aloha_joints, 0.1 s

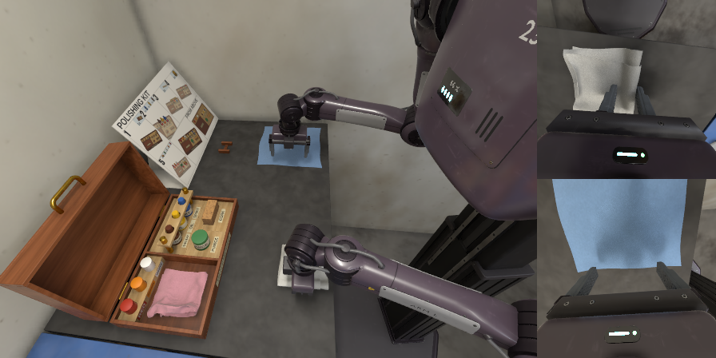R joints -17 1 31 106 -34 -88 -76, 319 -414 876, -1 -17 -99, -99 16 -1, 107. L joints -10 3 -33 96 1 -85 23, 334 26 833, -1 -5 -100, 15 99 -5, 33. Torso joints 886. Base. Camera 397 281 1508, 0 -67 -74, -100 5 -5
[-0.180, 0.055, -0.567, 1.680, 0.020, -1.475, 0.393, 0.30, -0.300, 0.026, 0.541, 1.858, -0.597, -1.533, -1.321, 0.98, 0.886, 0.000, 0.000, 0.000]

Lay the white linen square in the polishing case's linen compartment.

[-0.181, 0.048, -0.569, 1.673, 0.020, -1.468, 0.394, 0.23, -0.300, 0.025, 0.541, 1.859, -0.597, -1.534, -1.321, 0.98, 0.886, 0.000, 0.000, 0.000]
